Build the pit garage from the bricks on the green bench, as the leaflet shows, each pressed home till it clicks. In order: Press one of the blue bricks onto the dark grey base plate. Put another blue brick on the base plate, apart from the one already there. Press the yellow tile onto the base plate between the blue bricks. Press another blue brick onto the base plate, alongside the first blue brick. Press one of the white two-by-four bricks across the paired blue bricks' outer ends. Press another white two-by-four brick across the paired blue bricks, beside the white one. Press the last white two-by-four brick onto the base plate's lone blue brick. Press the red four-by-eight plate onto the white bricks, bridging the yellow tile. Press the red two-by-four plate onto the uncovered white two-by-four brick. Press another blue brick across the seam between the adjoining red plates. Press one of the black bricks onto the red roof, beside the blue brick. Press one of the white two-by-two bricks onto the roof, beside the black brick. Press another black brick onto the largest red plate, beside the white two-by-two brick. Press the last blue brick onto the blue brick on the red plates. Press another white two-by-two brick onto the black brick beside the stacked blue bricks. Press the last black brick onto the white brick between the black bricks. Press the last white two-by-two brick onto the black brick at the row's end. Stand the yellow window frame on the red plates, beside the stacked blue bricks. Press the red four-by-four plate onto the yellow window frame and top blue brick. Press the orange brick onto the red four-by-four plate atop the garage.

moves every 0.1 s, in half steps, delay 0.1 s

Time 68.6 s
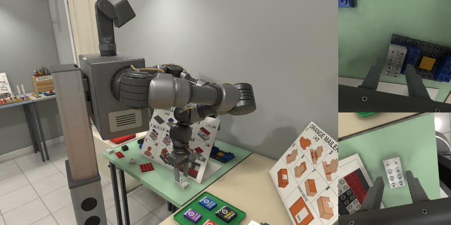C520 R507658467500600500425500433041e561565451 L549654543500600500567500426041e502561573

L500498500500500500470
hold
L500500500
hold
hold
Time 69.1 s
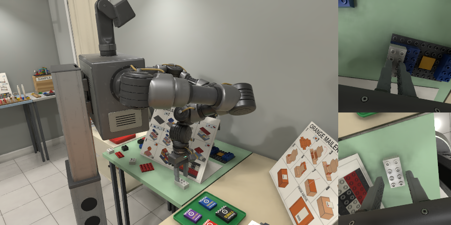C520 R507658467500600500425500433041e561565452 L549653543500600500567500426011e502561573

hold
L500504500
L500510500
L500516500
L500524500
L500528500
